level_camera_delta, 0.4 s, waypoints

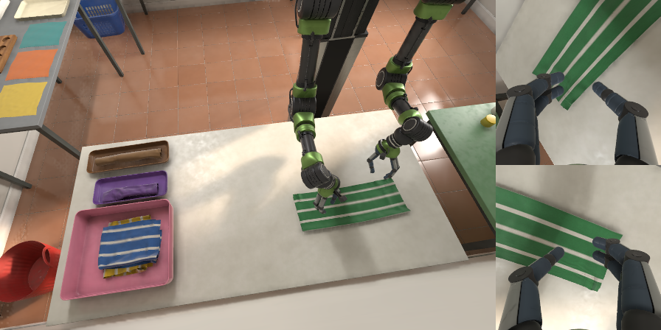R 314 944 279, 16 92 -36, -82 -7 -56, 42, tips 0 -30 146, 12 29 147, -12 29 147. L 564 943 423, 1 84 -54, -71 38 59, 42, tips 0 30 146, 12 -29 147, -12 -29 147. Base. Camera 1057, -1 90 44, 100 1 0

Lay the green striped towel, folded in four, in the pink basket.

R562504477531517505502t500499500i500501500m500502500 L440504486523451512502t500501500i500499500m500499500 B500500500
